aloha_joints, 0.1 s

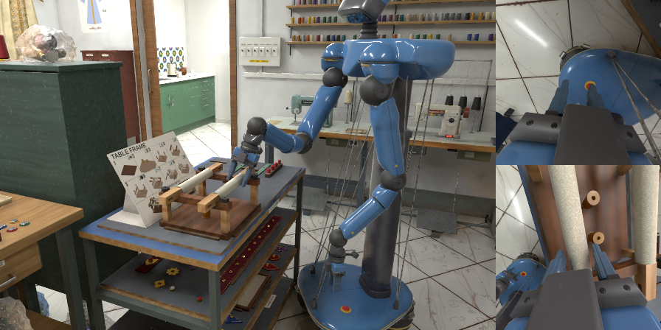R joints -40 38 81 -9 -99 -25, 582 162 931, 36 10 -93, 83 -49 27, 53. L joints -2 -23 69 0 -46 2, 175 213 457, 0 0 -100, 0 -100 0, 38. Torso joints 612. Base. Camera 710 1542 1436, -12 -95 -30, -99 12 0
[-0.028, -0.401, 1.204, 0.001, -0.801, 0.028, 0.40, -0.700, 0.670, 1.409, -0.157, -1.720, -0.430, 0.57, 0.612, 0.000, 0.000, 0.000]

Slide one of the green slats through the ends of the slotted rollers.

[-0.028, -0.401, 1.203, 0.001, -0.800, 0.028, 0.40, -0.700, 0.674, 1.422, -0.158, -1.736, -0.432, 0.57, 0.613, 0.000, 0.000, 0.000]
